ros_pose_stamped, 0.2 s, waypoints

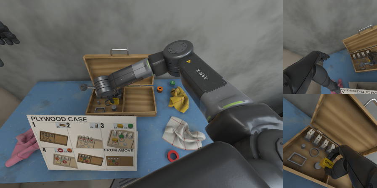R 500 -27 112, -9 4 -100, 91 -40 -10, 21, tips 15 27 124, 24 63 125, 6 63 125, -10 43 56, -22 42 51. L 456 196 495, 0 0 -100, -100 0 0, 96, tips 15 12 123, 21 -106 124, 4 -106 125, -13 -107 122, -28 -104 102. Base. Head -22 50. Camera 70 -28 650, 59 -24 -77, -37 -93 1
right_pose: {position: {x: 0.5002, y: -0.0272, z: 0.1124}, orientation: {x: -0.836, y: -0.546, z: 0.028, w: 0.041}}
right_gripper: {position: 0.0211}
right_thumb: {thumb_x: 0.0153, thumb_y: 0.0273, thumb_z: 0.1240}
right_index: {index_x: 0.0239, index_y: 0.0635, index_z: 0.1250}
right_middle: {middle_x: 0.0063, middle_y: 0.0634, middle_z: 0.1249}
right_ring: {ring_x: -0.0100, ring_y: 0.0428, ring_z: 0.0558}
right_little: {little_x: -0.0218, little_y: 0.0417, little_z: 0.0511}
left_pose: {position: {x: 0.4560, y: 0.1965, z: 0.4952}, orientation: {x: 0.707, y: -0.707, z: 0.000, w: 0.002}}
left_gripper: {position: 0.0960}
left_thumb: {thumb_x: 0.0151, thumb_y: 0.0120, thumb_z: 0.1231}
left_index: {index_x: 0.0211, index_y: -0.1057, index_z: 0.1242}
left_middle: {middle_x: 0.0040, middle_y: -0.1062, middle_z: 0.1253}
left_ring: {ring_x: -0.0125, ring_y: -0.1069, ring_z: 0.1215}
left_little: {little_x: -0.0281, little_y: -0.1044, little_z: 0.1022}
base: {forward: 0.0000, left: 0.0000, turn_left: 0.000}
head: {pan: -0.384, tilt: 0.872}

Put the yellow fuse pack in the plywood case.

right_pose: {position: {x: 0.5111, y: 0.0196, z: 0.1052}, orientation: {x: -0.842, y: -0.538, z: 0.023, w: 0.038}}
right_gripper: {position: 0.0069}
right_thumb: {thumb_x: 0.0164, thumb_y: 0.0426, thumb_z: 0.1198}
right_index: {index_x: 0.0227, index_y: 0.0551, index_z: 0.1223}
right_middle: {middle_x: 0.0056, middle_y: 0.0560, middle_z: 0.1223}
right_ring: {ring_x: -0.0101, ring_y: 0.0431, ring_z: 0.0557}
right_little: {little_x: -0.0212, little_y: 0.0408, little_z: 0.0518}
left_pose: {position: {x: 0.4561, y: 0.1969, z: 0.4951}, orientation: {x: 0.707, y: -0.707, z: 0.000, w: 0.001}}
base: {forward: -0.0003, left: -0.0002, turn_left: 0.001}
